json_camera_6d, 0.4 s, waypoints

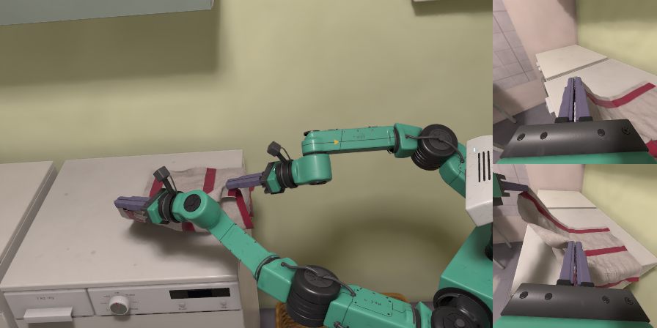R -37 50 1362, -88 16 45, 30 -55 78, 2. L -290 89 1258, -85 -2 53, 46 -53 71, 2. Camera 1799, -8 -83 -56
{"right": {"position": [-0.037, 0.050, 1.362], "rotation": [-0.373, -0.818, -0.437, 0.299, -0.552, 0.778], "gripper": 0.002}, "left": {"position": [-0.290, 0.089, 1.258], "rotation": [-0.261, -0.850, -0.456, 0.462, -0.525, 0.714], "gripper": 0.002}}

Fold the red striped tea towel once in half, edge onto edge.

{"right": {"position": [-0.049, -0.013, 1.404], "rotation": [-0.285, -0.839, -0.464, 0.365, -0.543, 0.757], "gripper": 0.003}, "left": {"position": [-0.290, 0.089, 1.257], "rotation": [-0.261, -0.850, -0.456, 0.462, -0.525, 0.715], "gripper": 0.000}}
